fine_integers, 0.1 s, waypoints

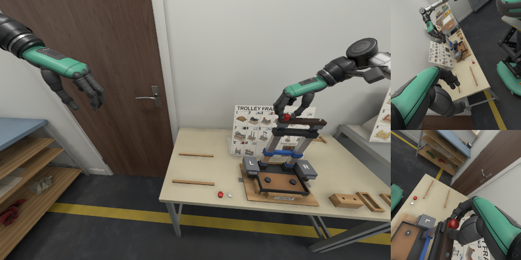R 551 -285 1120, 0 1 -100, 19 98 0, 20, tips 15 29 125, 24 63 125, 7 65 125, -10 40 66, -22 39 59. L 410 336 1210, 0 0 -100, -17 99 0, 38, tips 15 -20 125, 24 -73 125, 7 -74 126, -10 -40 66, -21 -39 60. Base. Head 5 35. Camera 119 9 1374, 78 7 -62, 9 -100 0
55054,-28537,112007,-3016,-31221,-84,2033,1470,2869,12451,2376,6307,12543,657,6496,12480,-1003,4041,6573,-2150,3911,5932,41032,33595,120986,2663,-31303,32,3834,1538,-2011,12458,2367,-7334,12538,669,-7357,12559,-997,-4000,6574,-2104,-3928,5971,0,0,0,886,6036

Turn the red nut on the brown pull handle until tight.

54789,-28650,112017,-7666,-30369,4,321,1602,3932,12152,2312,5702,12385,562,6074,12330,-1003,4040,6375,-2099,3911,5733,40815,33482,121086,2686,-31421,43,3891,1549,-1954,12459,2370,-7336,12536,668,-7362,12556,-1006,-4027,6504,-2076,-3931,5984,15,29,6,884,6035
